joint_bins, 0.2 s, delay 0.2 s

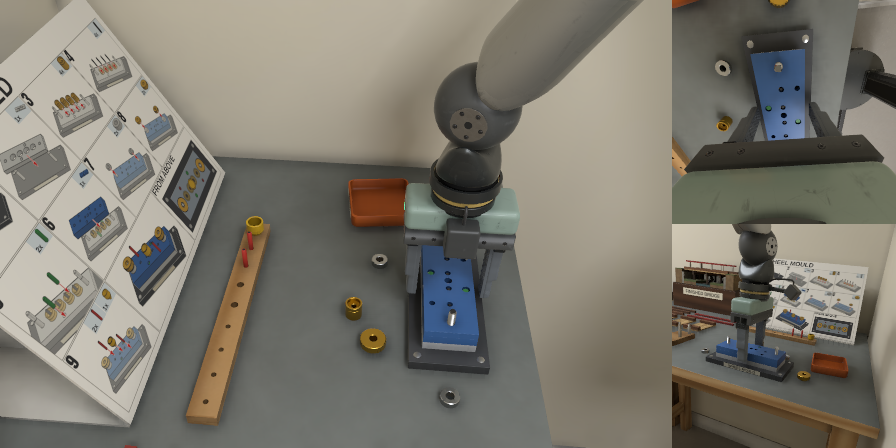R joints 27 34 6 116 -6 31 73, 464 -174 37, 0 0 -100, -100 0 0, 70. Torso joints 557. Base. Camera 546 321 532, 7 -76 -64, -100 -9 0

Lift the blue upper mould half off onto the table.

128 128 128 128 128 128 128 57 128 128 128 128
